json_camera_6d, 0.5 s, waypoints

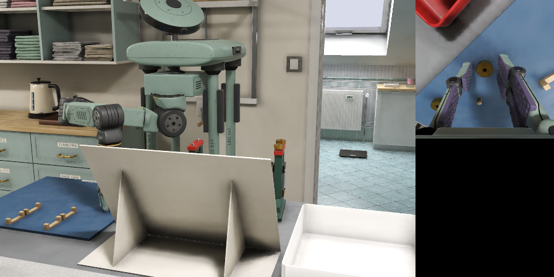R -272 179 1332, 1 97 22, -86 12 -49, 40. Base. Camera 1358, -1 -98 -22
{"arm": {"position": [-0.272, 0.179, 1.332], "rotation": [0.502, 0.189, -0.844, -0.865, 0.117, -0.488], "gripper": 0.040}, "base": [0.000, 0.000, 0.000]}

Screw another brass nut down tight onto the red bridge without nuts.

{"arm": {"position": [-0.272, 0.182, 1.333], "rotation": [0.501, 0.189, -0.845, -0.866, 0.114, -0.488], "gripper": 0.023}, "base": [0.000, 0.000, 0.000]}
